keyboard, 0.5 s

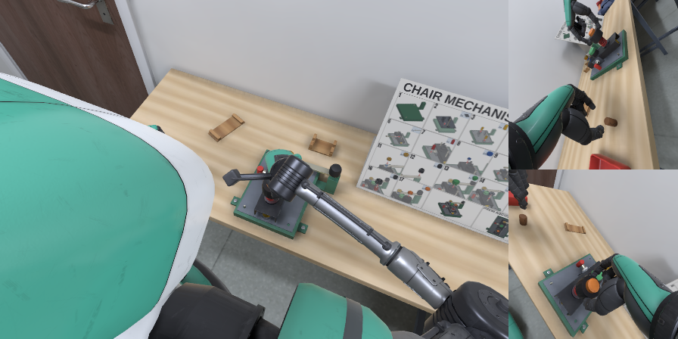R 38 715 419, -1 100 0, -2 0 100, 28, tips 11 17 124, 17 75 125, 6 45 62, -11 43 56, -22 42 51. L -236 753 517, 14 94 31, -98 18 -8, 23, tips 15 -20 124, 15 -73 125, 6 -43 74, -10 -40 66, -22 -39 60. Base. Camera 1664, -1 84 54, 100 1 0

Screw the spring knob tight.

R> s1 q12 x15
